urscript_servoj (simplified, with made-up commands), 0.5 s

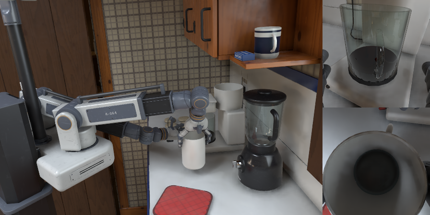R joints 58 97 85 22 -105 -18, 374 -517 147, 22 32 -92, 82 -57 0, 92, tips 0 -57 146, 12 51 147, -12 53 147. L joints -61 73 141 87 40 14, 533 -387 99, 92 -35 -19, -35 -93 1, 126, tips 0 75 145, 12 -74 147, -12 -74 147. Torso joints 710. Camera -459 -1142 686, 68 65 -34, 67 -74 -7
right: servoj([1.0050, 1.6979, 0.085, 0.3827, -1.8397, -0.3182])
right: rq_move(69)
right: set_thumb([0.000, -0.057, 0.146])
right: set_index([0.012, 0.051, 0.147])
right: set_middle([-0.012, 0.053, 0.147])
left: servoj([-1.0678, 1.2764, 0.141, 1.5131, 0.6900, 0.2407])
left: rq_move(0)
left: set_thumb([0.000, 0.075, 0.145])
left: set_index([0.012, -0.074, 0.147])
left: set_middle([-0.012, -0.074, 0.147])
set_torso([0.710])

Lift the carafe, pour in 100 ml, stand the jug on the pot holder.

right: servoj([1.0050, 1.7010, 0.085, 0.3827, -1.8423, -0.3172])
right: rq_move(99)
right: set_thumb([0.000, -0.028, 0.145])
right: set_index([0.012, 0.027, 0.145])
right: set_middle([-0.012, 0.028, 0.145])
left: servoj([-1.0297, 1.2576, 0.203, 1.3386, 0.7873, 0.3863])
